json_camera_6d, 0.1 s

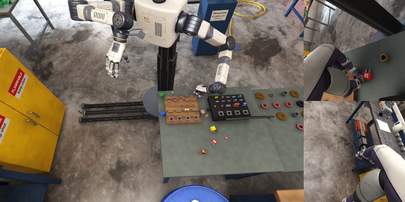R -153 -166 844, 4 50 86, -46 78 -43, 96, tips 15 -12 123, 21 106 124, 4 106 125, -13 107 122, -28 104 102. L 362 -44 1307, -23 63 75, 54 72 -44, 0, tips 14 -38 124, 16 -56 125, 6 -44 74, -10 -40 66, -21 -39 59. Base. Camera 2019, -4 -50 -86
{"right": {"position": [-0.153, -0.166, 0.844], "rotation": [0.886, 0.381, -0.263, -0.462, 0.775, -0.431], "gripper": 0.096, "thumb": [0.015, -0.012, 0.123], "index": [0.021, 0.106, 0.124], "middle": [0.004, 0.106, 0.125], "ring": [-0.013, 0.107, 0.122], "little": [-0.028, 0.104, 0.102]}, "left": {"position": [0.362, -0.044, 1.307], "rotation": [0.813, -0.301, 0.498, 0.537, 0.719, -0.441], "gripper": 0.000, "thumb": [0.014, -0.038, 0.124], "index": [0.016, -0.056, 0.125], "middle": [0.006, -0.044, 0.074], "ring": [-0.010, -0.040, 0.066], "little": [-0.021, -0.039, 0.059]}, "base": [0.000, 0.000, 0.000]}

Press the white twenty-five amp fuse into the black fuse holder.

{"right": {"position": [-0.153, -0.166, 0.844], "rotation": [0.886, 0.382, -0.263, -0.462, 0.775, -0.430], "gripper": 0.096, "thumb": [0.015, -0.012, 0.123], "index": [0.021, 0.106, 0.124], "middle": [0.004, 0.106, 0.125], "ring": [-0.013, 0.107, 0.122], "little": [-0.028, 0.104, 0.102]}, "left": {"position": [0.363, -0.040, 1.312], "rotation": [0.814, -0.303, 0.496, 0.537, 0.718, -0.442], "gripper": 0.000, "thumb": [0.014, -0.037, 0.124], "index": [0.016, -0.057, 0.126], "middle": [0.006, -0.044, 0.074], "ring": [-0.010, -0.040, 0.066], "little": [-0.021, -0.039, 0.059]}, "base": [0.000, 0.000, 0.000]}
